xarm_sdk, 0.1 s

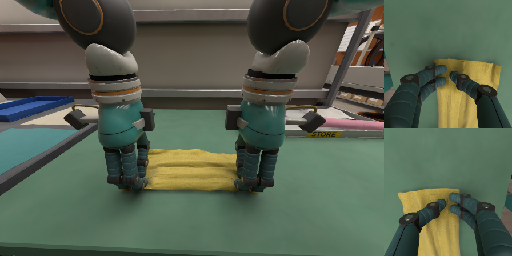R 388 -97 20, 4 0 -100, -100 5 -4, 4, tips 0 -11 145, 12 10 146, -12 10 146. L 395 99 17, 4 0 -100, 100 -5 4, 4, tips 0 11 145, 12 -10 146, -12 -10 146. Base. Head 0 26. Camera 200 0 211, 90 0 -44, 0 -100 0
right.set_servo_cartesian([388.4, -96.7, 19.6, -177.5, 0.1, -92.9])
right.set_gripper_position(29)
right.move_thumb(0.0, -11.3, 145.5)
right.move_index(11.5, 9.9, 146.4)
right.move_middle(-11.5, 10.1, 146.1)
left.set_servo_cartesian([394.7, 99.4, 17.4, 177.5, -0.3, 86.9])
left.set_gripper_position(29)
left.move_thumb(0.0, 11.3, 145.4)
left.move_index(11.5, -10.1, 146.1)
left.move_middle(-11.5, -10.1, 146.2)
base.move(0.0, 0.0, 0.0)
head.move(-0.1, 25.8)

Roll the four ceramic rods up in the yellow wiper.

right.set_servo_cartesian([388.5, -96.7, 16.4, -177.5, 0.0, -92.9])
right.set_gripper_position(31)
right.move_thumb(0.0, -11.6, 145.9)
right.move_index(11.5, 10.3, 146.6)
right.move_middle(-11.5, 10.4, 147.1)
left.set_servo_cartesian([395.7, 100.4, 12.4, 177.6, -0.3, 86.9])
left.set_gripper_position(35)
left.move_thumb(0.0, 12.1, 145.3)
left.move_index(11.5, -10.7, 146.4)
left.move_middle(-11.5, -10.4, 146.1)
